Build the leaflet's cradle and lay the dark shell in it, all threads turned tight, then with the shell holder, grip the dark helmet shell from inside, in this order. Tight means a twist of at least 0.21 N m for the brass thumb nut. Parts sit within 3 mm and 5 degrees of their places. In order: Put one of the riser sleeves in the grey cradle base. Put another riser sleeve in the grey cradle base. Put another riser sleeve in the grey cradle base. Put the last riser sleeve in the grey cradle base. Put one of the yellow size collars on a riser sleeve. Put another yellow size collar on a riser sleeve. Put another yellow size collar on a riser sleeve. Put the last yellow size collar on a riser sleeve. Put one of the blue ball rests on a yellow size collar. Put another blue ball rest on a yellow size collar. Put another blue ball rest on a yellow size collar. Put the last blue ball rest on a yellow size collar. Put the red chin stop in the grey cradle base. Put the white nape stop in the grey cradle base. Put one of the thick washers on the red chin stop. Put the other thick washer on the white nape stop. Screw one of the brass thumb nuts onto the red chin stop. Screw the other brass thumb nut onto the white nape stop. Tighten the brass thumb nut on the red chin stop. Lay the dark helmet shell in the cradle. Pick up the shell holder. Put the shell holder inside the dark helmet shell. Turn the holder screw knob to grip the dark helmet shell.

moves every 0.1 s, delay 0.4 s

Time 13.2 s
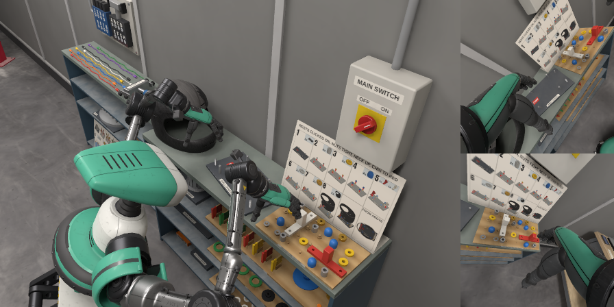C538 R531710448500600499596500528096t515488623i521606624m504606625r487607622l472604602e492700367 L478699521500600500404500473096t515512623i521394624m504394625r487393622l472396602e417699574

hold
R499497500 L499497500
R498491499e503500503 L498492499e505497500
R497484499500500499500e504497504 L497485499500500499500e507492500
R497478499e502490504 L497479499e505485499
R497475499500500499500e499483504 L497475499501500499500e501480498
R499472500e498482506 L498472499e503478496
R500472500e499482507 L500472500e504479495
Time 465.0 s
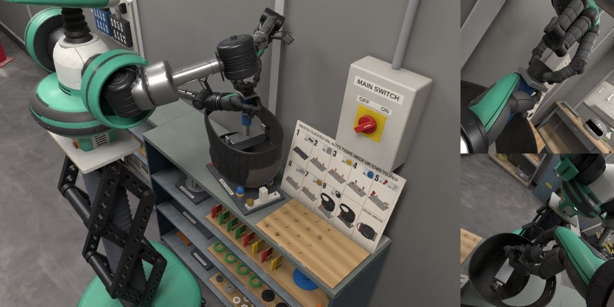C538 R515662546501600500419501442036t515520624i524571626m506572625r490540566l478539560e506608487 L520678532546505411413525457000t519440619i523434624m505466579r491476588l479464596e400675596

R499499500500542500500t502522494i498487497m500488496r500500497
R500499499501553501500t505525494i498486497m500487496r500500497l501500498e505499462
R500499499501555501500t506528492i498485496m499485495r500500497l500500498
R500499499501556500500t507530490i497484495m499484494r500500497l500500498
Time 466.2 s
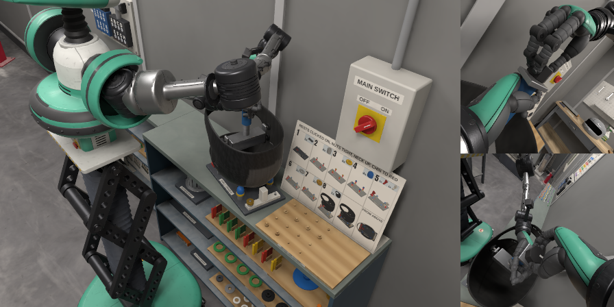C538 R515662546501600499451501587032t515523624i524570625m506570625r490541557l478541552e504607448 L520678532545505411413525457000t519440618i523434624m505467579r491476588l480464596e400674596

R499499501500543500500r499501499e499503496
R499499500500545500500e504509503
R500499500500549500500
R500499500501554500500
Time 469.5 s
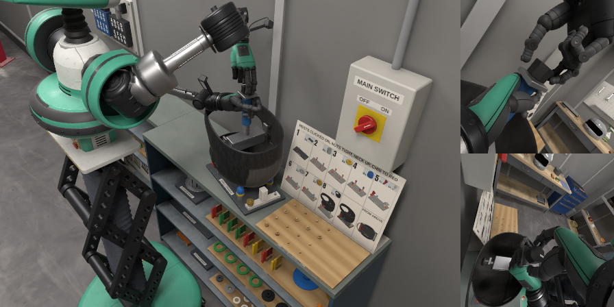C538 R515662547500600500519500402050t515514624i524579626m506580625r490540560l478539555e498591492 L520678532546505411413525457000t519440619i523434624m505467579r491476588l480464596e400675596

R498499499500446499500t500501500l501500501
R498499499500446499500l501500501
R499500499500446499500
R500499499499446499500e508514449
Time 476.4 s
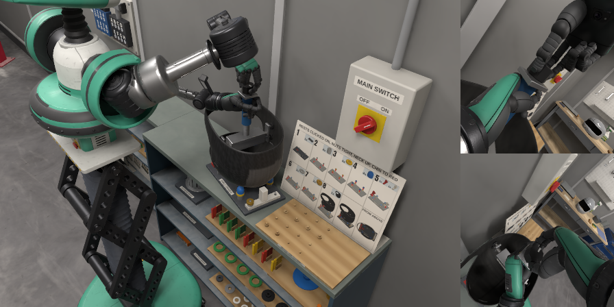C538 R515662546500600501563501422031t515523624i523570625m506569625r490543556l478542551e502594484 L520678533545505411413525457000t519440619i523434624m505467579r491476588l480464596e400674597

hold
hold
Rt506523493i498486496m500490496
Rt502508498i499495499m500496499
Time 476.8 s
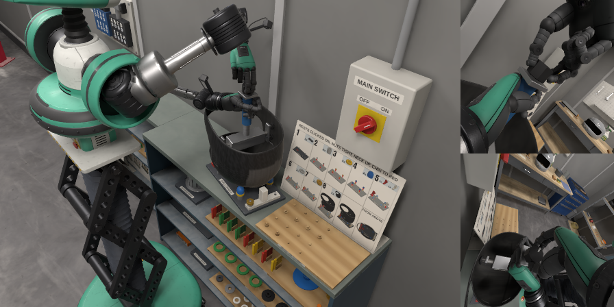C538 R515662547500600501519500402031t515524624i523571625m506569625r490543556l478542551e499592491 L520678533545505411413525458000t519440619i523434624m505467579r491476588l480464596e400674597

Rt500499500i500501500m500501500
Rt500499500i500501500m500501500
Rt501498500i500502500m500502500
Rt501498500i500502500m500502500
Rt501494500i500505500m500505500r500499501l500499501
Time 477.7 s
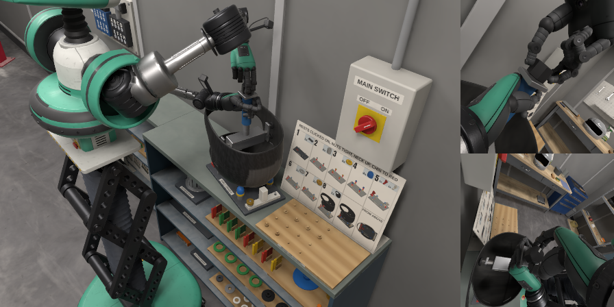C538 R515662546500600501519501402038t515520624i523574626m505573626r490543556l478542551e499592491 L520678532545505411413525457000t519440619i523434624m505467579r491476588l480464596e400675596

R499499500500479500500r500498503e498492494
R499499499500459499500m500499500r500499503
R498499499499448499500l500500502
R498499499499446499500r500501502e502492468
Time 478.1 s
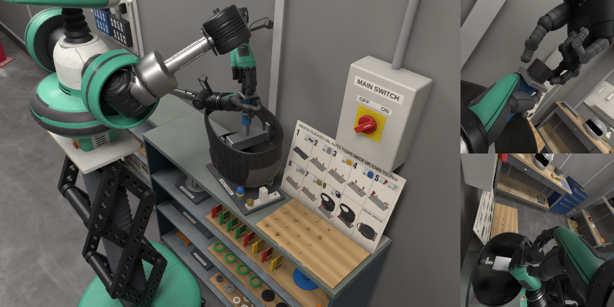C538 R515662546500600501519500402050t515514624i523579626m506580625r490541561l478539556e499592491 L520678532546505411413525457000t519440619i523434624m505467579r491476588l480464596e400675596

R499498499500446499500
R499499499500446499500l501500500e503499455
R499499500500446499500r500500501e507512449
R499499499500446499500
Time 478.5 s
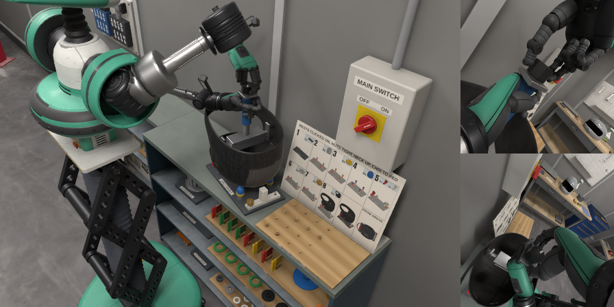C538 R515662547500600500570500428050t515514624i523579626m506579625r490539564l478539559e499588482 L520678532546505411413525457000t519440619i523434624m505467579r491476588l480464596e400675596

R499499499500447500500e507533443
R500499499500447500500
R501500498500446500500
R500500498500447499500
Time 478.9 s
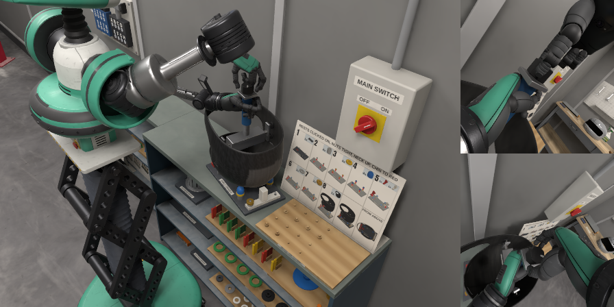C538 R515662547501600500600499499050t515514624i523579626m506579625r490540566l479539559e501592462 L520678532546505411413525457000t519440619i523434624m505467579r491476588l480464596e400675596

R500500499501449500500
R500499500501452500500
R501499500501454500500
R501500500500455501500
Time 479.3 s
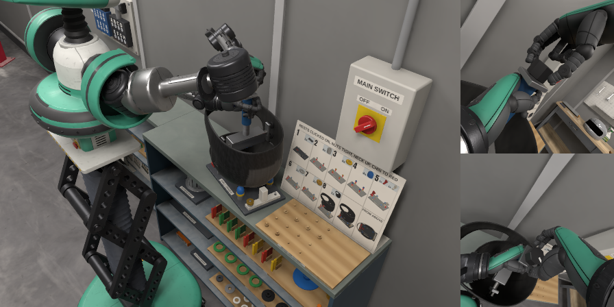C538 R515662546500600499572500569050t515514624i523579626m506579625r490540566l479539559e501605443 L520678532546505411413525457000t519440619i523434624m505467579r491476588l480464596e400675596

R501500500500454501500e508513511
R499500500500451501500
R499500500500448501500
R499499501499446501500
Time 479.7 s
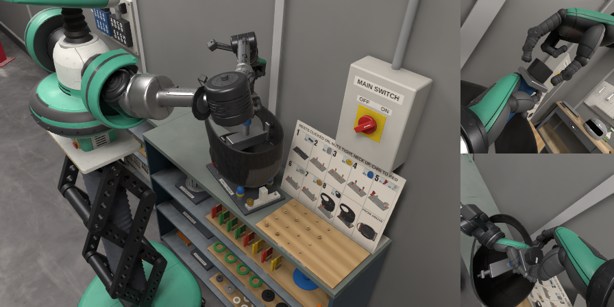C538 R515662546502600500512500599050t515514624i523579626m506579625r490540566l479539559e501611439 L520678532546505411413526457000t519440619i523434624m505467579r491476588l480464596e400675596

R498499501499445501500
R498500501499445501500e509499549
R498500500499446500500
R498500500499446500500e502495552
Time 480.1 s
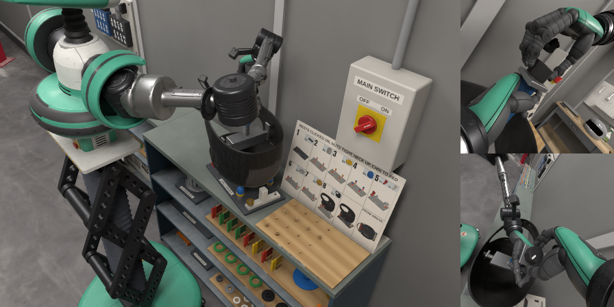C538 R515662546502600500444501583050t515514624i523579626m506579625r490540566l479539559e506614451 L520678532546505411413525457000t519440619i523434624m505467579r491476588l480464596e400675596

R498499500499446500500
R498499500498446499500e495493545
R498499500498454499500
R498498500498473500500
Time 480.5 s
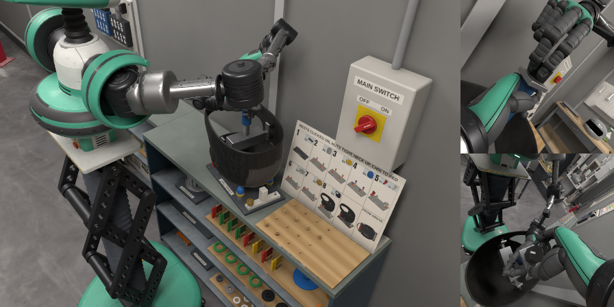C538 R515662546501600501402501519050t515514624i523579626m506579625r490540566l479539559e509614471 L520678532546505411413525457000t519440619i523434624m505467579r491476588l480464596e399675596

hold
hold
hold
hold
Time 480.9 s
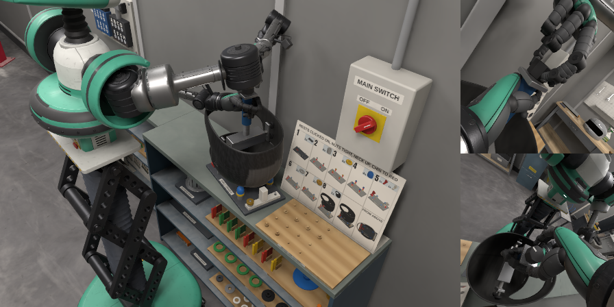C538 R515662547500600501412501452050t515514624i523579626m506579625r490540566l479539559e507612485 L520678533546505411414525457000t519440619i523434624m505467579r491476588l480464596e400675596

Rt500502500i500498500m500498500
Rt500505500i500495500m500495500
Rm500495500
Rt500504500i500495500m500495500
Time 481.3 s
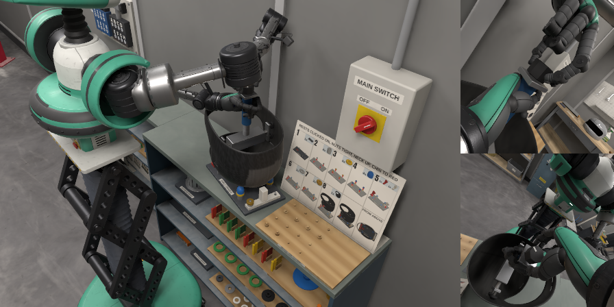C538 R515662546500600500414500449050t515514624i523579626m506579625r490540566l479539559e507612485 L520678532546505411413525457000t519440619i523434624m505467579r491476588l480464596e400675596

Rt500504500i500494500m500495500
Rt500504500i500494500m500495500
Rt500504500i500499500m500495500
Rt500508499i500495499m500496499r500501499
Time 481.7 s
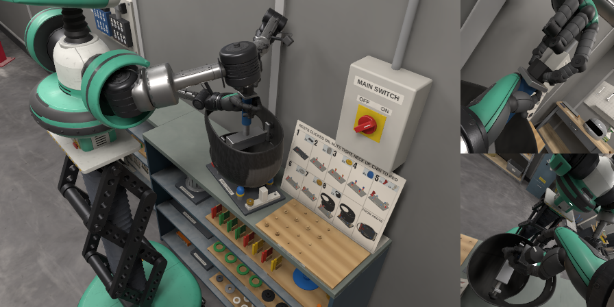C538 R515662547500600500414500450041t515518624i523575626m506574625r490540566l479539559e507612485 L520678532546505411414525457000t519440619i523434624m505467579r491476588l480464596e400675596

Rt501519495i499489497m500491496r500500498l500500498
Rt502525493i499486496m499488495r500500497
R499500499500501500500t501521494i498488497m499490496r500500497l501500497
R499500500500517500500t501522494i498487497m500489496r500500497
R499499500501538500500r500500497l501501498e504500473
R500499499501551500500t504524493i498486497m500487496r500500497l500500498
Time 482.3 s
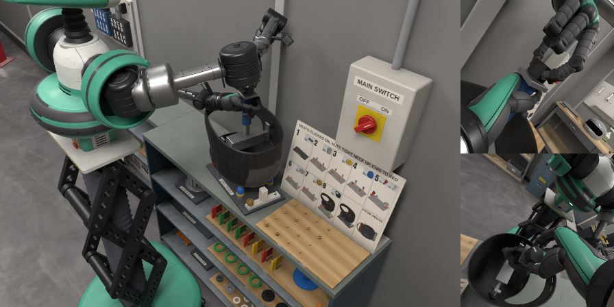C538 R515662546500600500414500450033t515522624i524571625m506570625r490540565l479539558e507612485 L520678532546505411413525457000t519440619i523434624m505467579r491476588l480464596e400675596

R500499498501554500500t506528492i498485496m499485495r500500497l500500498
R500499499501555501500t507531490i497484496m499483494l500500498e499501450
R500498500501555500500r500501498l500501498
R500498500501555500500t507531490r500501498l500501498
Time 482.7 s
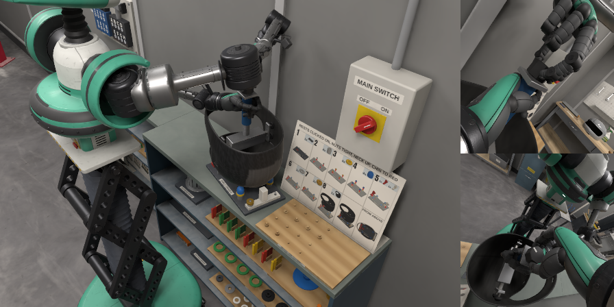C538 R515662547501600500402501482032t512522624i524570625m507570625r490540561l479540556e508612476 L520678533546505411413525457000t519440619i523434624m505467579r491476588l480464596e400675596

R500498500501555500500m499484494l500501498e489500451
R500498499502555500500
R500498499502555500500r499501499l500501499
R499498500501553500500e487495470
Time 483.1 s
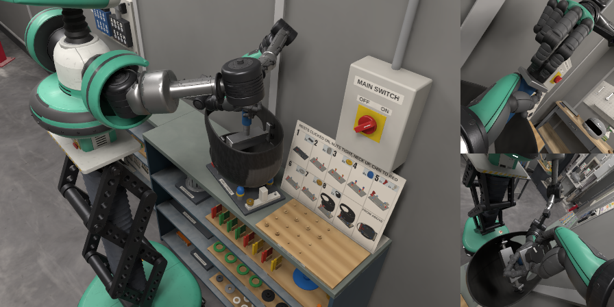C538 R515662546501600499417501556032t513523624i524570626m507570625r490540558l479540553e507613456 L520678532545505411413525458000t519440619i523434624m505467578r491476588l480464596e400674597

R499498500501550499500
R499498501501548499500t507531490r500502499
R499498500501547500500
R499498500501548500500
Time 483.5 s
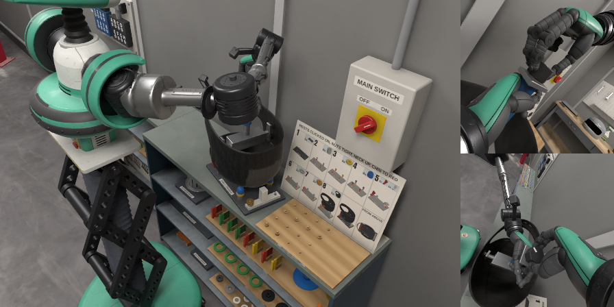C538 R515662546500600500480500598032t514523624i524570626m506570625r490541557l478541551e502612441 L520678532545505411413525458000t519440619i523434624m505467578r491476588l480464596e400674597

R499498500500551500500
R499498501500554500500
R499499501500556500500
R499499501500556500500
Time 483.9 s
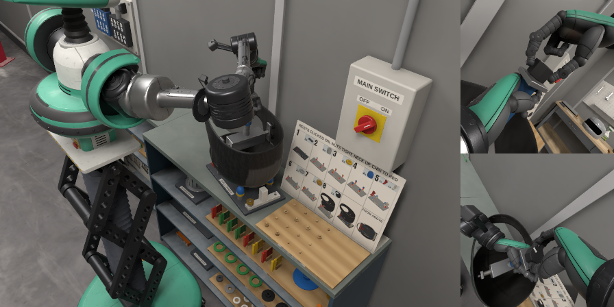C538 R515662546500600500553500585032t514523624i524570626m506570625r490543556l478542551e501610440 L520678532545505411413525458000t519440619i523434624m505467578r491476588l480464596e400674596

R499499501500555500500t509531489i498484495e505482555
R499499500500555500500e500481555
R498499500499555500500
R498499500499555500500e495489550
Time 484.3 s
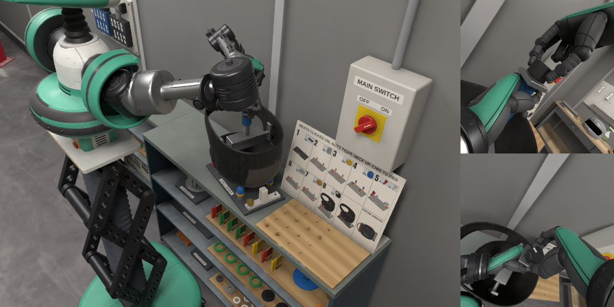C538 R515662546500600501594500533032t513523624i524569626m506570625r490543556l478542551e505603456 L520678532545505411413525457000t519440619i523434624m505467578r491476588l480464596e400674596

R498499500499555501500e489484546
R498499500499556501500t511531489i497484495e486483542
R498499500500556501500e486488537
R498498500500549501500e489493528
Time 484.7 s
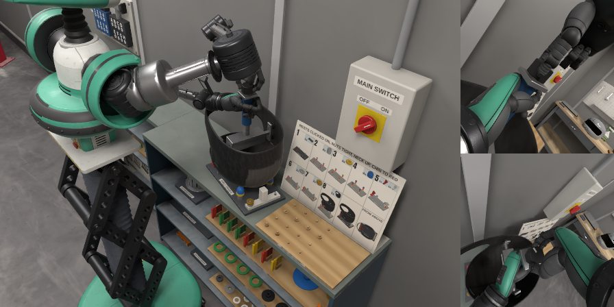C538 R515662546500600501591500458032t513523624i525569625m506570625r490543556l478542551e504597476 L520678532545505411413525457000t519440619i523434624m505467578r491476588l480464596e400674596

R499498500500529501500
R499499500500511501500
hold
hold
